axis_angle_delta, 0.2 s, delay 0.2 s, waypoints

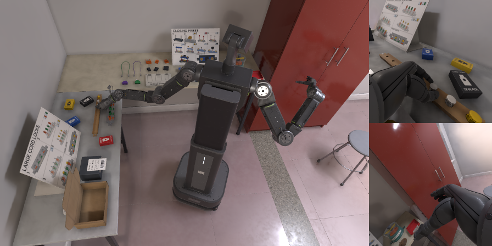R 346 -459 367, 66 68 -32, 72 -70 1, 81, tips 13 -10 103, 18 89 104, 3 90 105, -11 90 102, -24 88 86. L -45 842 27, 13 76 -64, 99 -17 0, 11, tips 13 -23 105, 13 -56 105, 5 -37 62, -9 -34 56, -18 -32 50. Base. Camera -1031 -50 1309, 63 15 -77, 30 -95 6

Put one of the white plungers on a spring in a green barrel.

right position: 0.0 -0.1 0.0
left position: 0.0 0.0 -0.1; rotation: -0.10 0.82 -0.57 0.5; gripper: 0.2; thumb: 0.0 -0.7 0.0; index: 0.1 0.8 0.0; middle: 0.0 0.0 0.0; ring: 0.0 0.0 -0.1; little: 0.1 0.0 -0.1
base: 0.0 0.0 0.0
